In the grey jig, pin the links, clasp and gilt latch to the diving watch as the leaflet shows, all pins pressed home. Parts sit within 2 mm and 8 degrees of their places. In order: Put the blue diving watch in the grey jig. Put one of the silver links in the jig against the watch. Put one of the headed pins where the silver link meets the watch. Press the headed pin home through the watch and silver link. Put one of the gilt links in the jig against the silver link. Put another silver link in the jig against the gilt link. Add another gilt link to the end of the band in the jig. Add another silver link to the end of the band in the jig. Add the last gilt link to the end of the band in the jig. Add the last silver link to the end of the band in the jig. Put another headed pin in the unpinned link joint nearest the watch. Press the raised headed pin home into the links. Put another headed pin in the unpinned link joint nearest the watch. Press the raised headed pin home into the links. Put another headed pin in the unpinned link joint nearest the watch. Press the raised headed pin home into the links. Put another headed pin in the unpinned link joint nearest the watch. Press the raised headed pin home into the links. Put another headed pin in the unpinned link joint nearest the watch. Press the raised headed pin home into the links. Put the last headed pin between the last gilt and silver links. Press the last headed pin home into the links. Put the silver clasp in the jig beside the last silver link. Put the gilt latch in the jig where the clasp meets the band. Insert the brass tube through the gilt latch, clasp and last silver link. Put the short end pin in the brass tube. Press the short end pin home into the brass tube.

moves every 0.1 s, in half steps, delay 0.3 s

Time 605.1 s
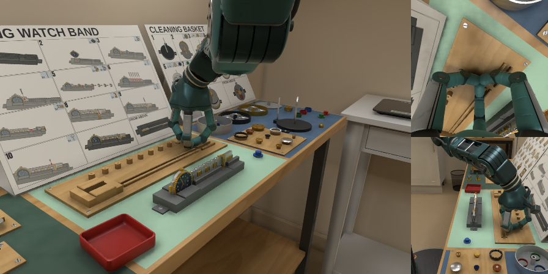C520 R492576426500600500580500440000t500492636i507504637m492504637e510506351

hold
hold
hold
R500498500
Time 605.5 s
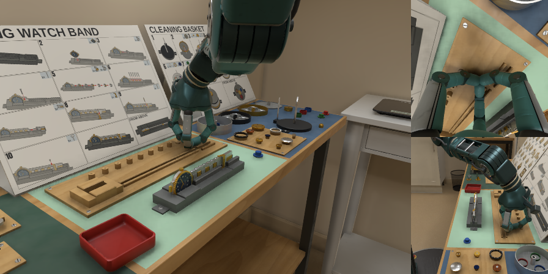C520 R492576426500600500580500440000t500493636i507504637m492505637e510506351

R500498504
R499500506
R499500508
R499500508
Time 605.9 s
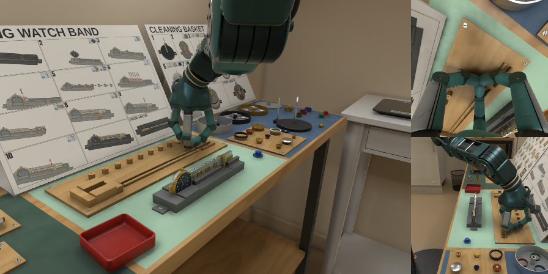C520 R492576427500600500580500440000t500493636i507504637m492505637e510506351

R498500510
R498500510
hold
R500502500
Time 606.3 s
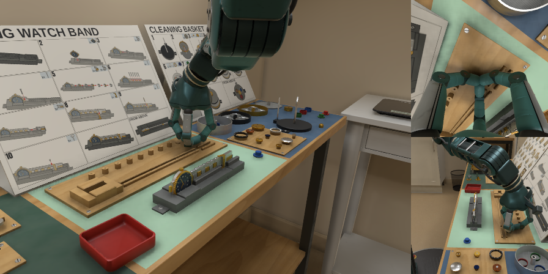C520 R492576429500600500580500440000t500493636i507504637m492505637e510504354

hold
hold
hold
hold
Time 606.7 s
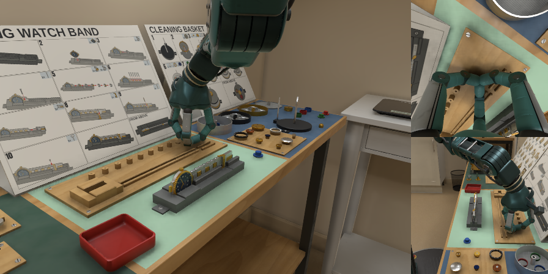C520 R491576429500600500580500440000t500493636i507504637m492505637e510503354

Rt500501499i498499498m502499498
Rt500498500i500500499m500500499
Rt500496500i503502499m498501500
Rt500495500i504502499m497502500
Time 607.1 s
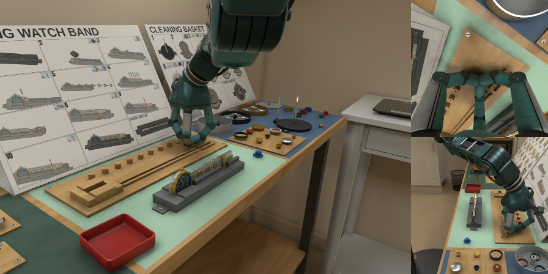C520 R491576429500600500580500440000t500493637i507504637m492505637e510503354

Rm497502500
hold
hold
hold
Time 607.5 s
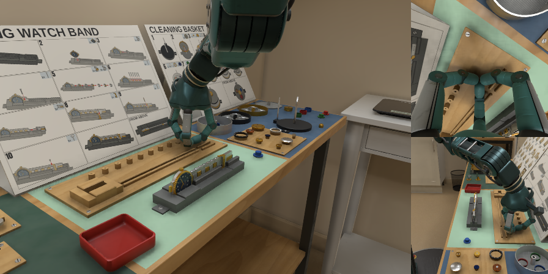C520 R491576429500600500580500440006t500488636i510506636m490506636e510503354

R500498500
R500494500
R500492500
R500490500
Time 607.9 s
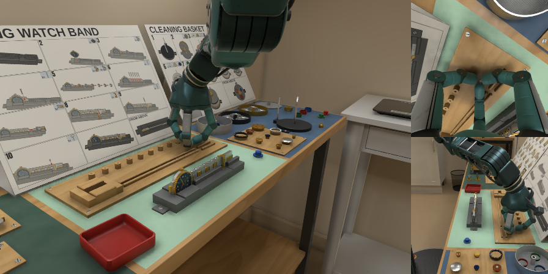C520 R491576429500600500580500440009t500487637i511506636m489506636e510503354

R501488498
R501484494
R503484488
R504486482
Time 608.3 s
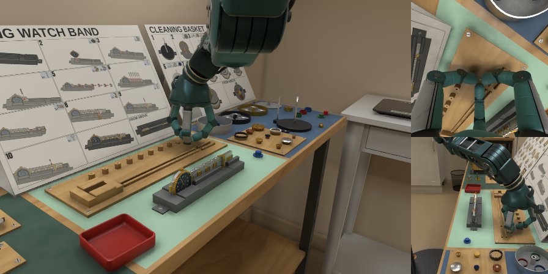C520 R491574429500600500580500440009t500487637i511506636m489506636e510504354

R503492484
R501498492
R501500498
hold
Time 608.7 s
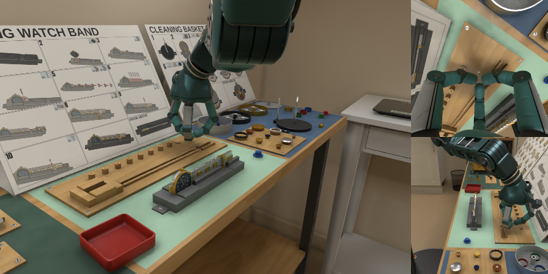C520 R492571426500600500580500440009t500487637i511506636m489506636e510506351

hold
R500500504500498500500
R500500509500496500500
R500502509500494500500
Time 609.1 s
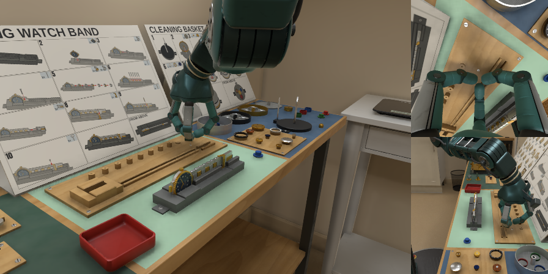C520 R492571426500600500580500440009t500487637i511506636m489506636e511507350

R500504509500492500500
R500508509500492500500
R499510506500494500500
R500510504500494500500
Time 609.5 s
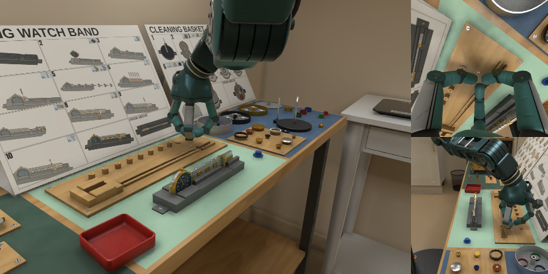C520 R492572428500600500583500444009t500487637i511506636m489506636e511505352

R500510500
R500508500500498500500
R500508500
R499508502
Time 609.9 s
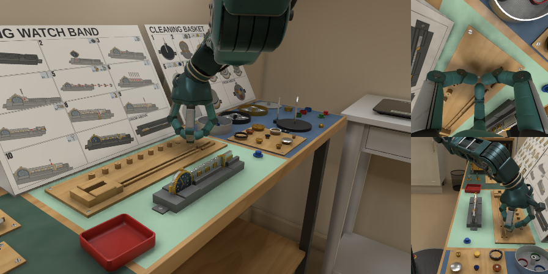C520 R492574429500600500585500447009t500487637i511506636m489506636e511503355

R500508500
R500506500
R500508500
hold
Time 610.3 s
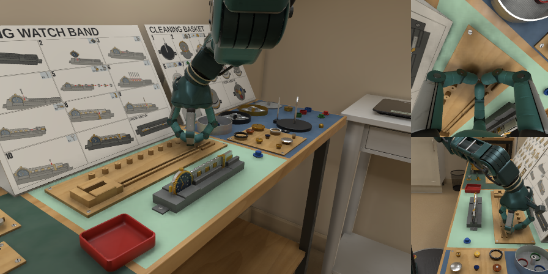C520 R492576429500600500585500447009t500487637i511506636m489506636e511502356

R499502502
R500502504
hold
R500500504m500500501
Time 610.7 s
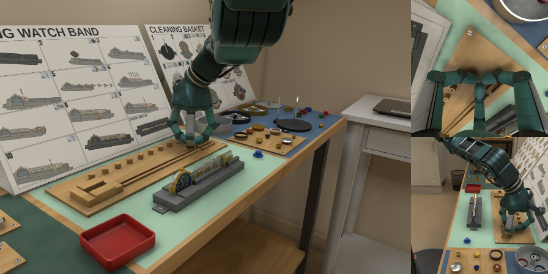C520 R492577429500600500585500447009t500487637i511506636m489506636e511501356

R499500506
hold
R498500504
R498502504
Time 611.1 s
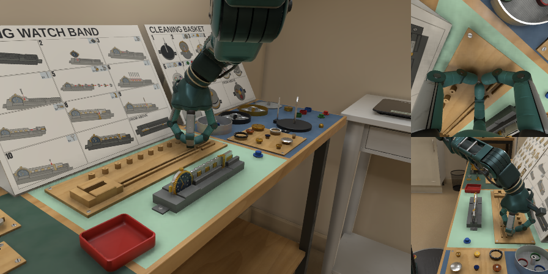C520 R492577430500600500585500447009t500487636i511506636m489506636e511500358

R498502505
R498500504
R498500504
hold
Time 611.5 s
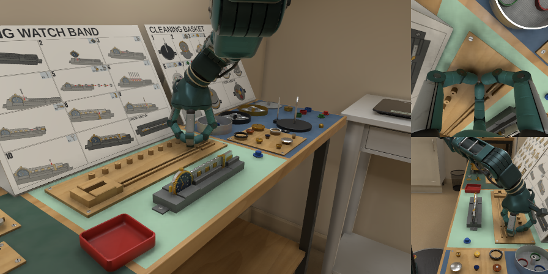C520 R492577431500600500585500447009t500487636i511506636m489506636e510498359

hold
R501500498
R502498496
R501494498
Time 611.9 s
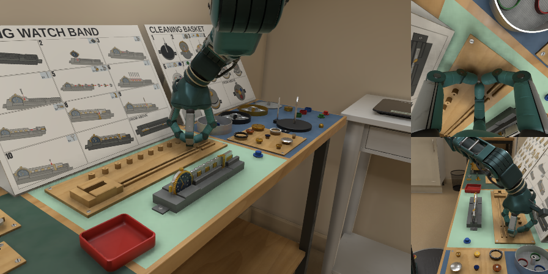C520 R492577432500600500585500447009t500487636i511506636m489506636e510498360

R500492500
R500494500
hold
hold
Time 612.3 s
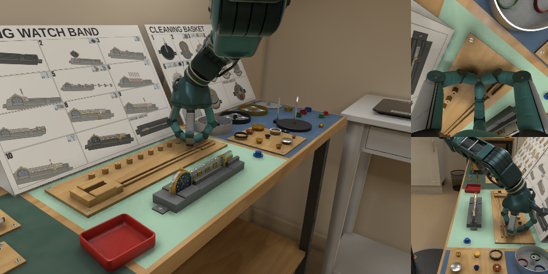C520 R492576431500600500585500447009t500487636i511506636m489506637e511499359

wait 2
R497500501
hold
R497500501
R498500504
hold
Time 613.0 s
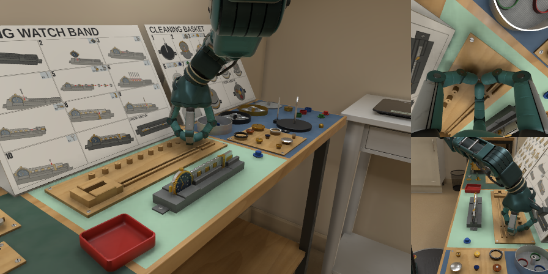C520 R492576431500600500585500447009t500487636i511506636m489506637e510499359

R500500504
R499500506
R500498509
R499498506
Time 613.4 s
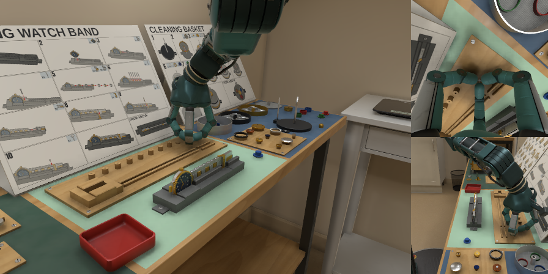C520 R491576432500600500585500447009t500487636i511506636m489506637e510497360

R500500504
R499500506
R501500507
R500500504
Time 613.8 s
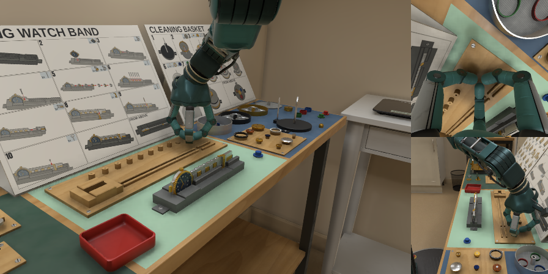C520 R491576433500600500585500447009t500487636i511506636m489506637e510495363

hold
R499500502
R500500500
hold
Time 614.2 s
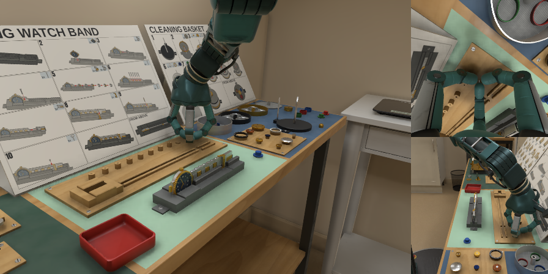C520 R492576435500600500585500447009t500487636i511506636m489506637e510492365

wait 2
R500498500
hold
R500498500
R501498494500496500500
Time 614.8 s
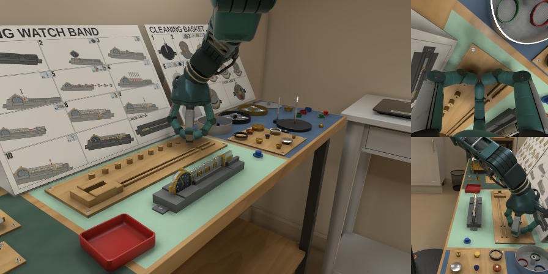C520 R492576435500600500585500447009t500487636i511506636m489506637e510492365

R500498489500494500500
R499500487500492500500
R499500487500492500500
R501502487500492500500
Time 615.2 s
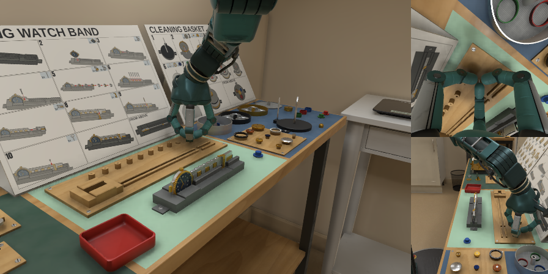C520 R492575434500600500586500448009t500487636i511506636m489506637e510493364

R502504490500492500500
R501502494
hold
hold
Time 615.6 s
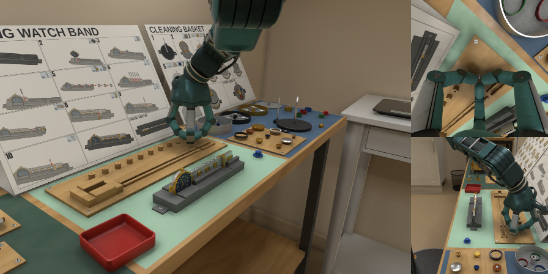C520 R492575432500600500588500453009t500487636i511506636m489506637e511497361

hold
R500502500
R498504499
R498504499
R500504500
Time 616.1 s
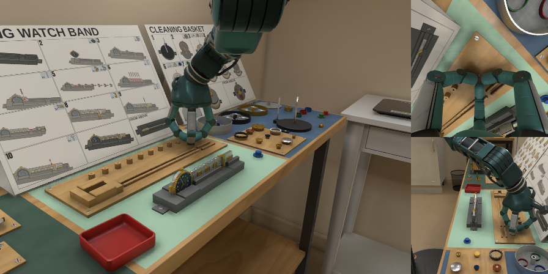C520 R492576431500600500589500455009t500487636i511506636m489506637e511497360

R500504500
R500504500
R500504500
hold
